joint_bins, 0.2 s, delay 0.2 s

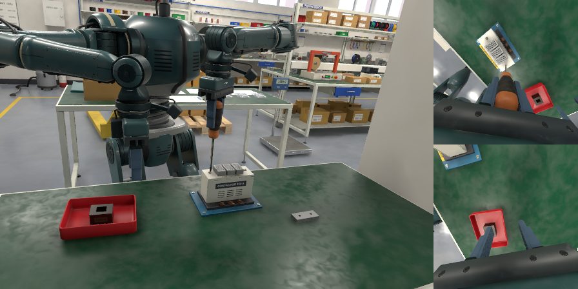R joints 93 66 -98 112 -91 85 -24, 418 -305 183, 0 0 -100, 94 -35 0, 52. L joints 102 4 -95 90 -77 86 107, 397 -66 253, -1 0 -100, 36 -93 -1, 29. Torso joints 457. Base. Camera 960 -567 470, -69 63 -35, 65 75 8

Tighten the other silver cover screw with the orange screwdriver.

128 128 128 128 128 128 128 120 124 128 132 128 124 133 48 2 128 128 128 128
